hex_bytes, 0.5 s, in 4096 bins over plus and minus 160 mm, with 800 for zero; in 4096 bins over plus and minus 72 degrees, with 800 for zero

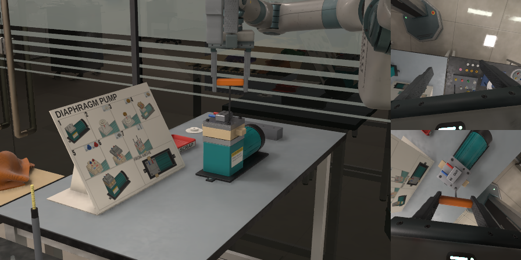R 102 354 1564, 0 100 0, 100 0 -2, 79. L 46 108 902, 0 100 0, -24 0 -97, 128. Base. Camera 640, 0 30 96, 100 0 0

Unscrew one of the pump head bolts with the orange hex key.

80A80186C800800800754800800800800800800000800800800
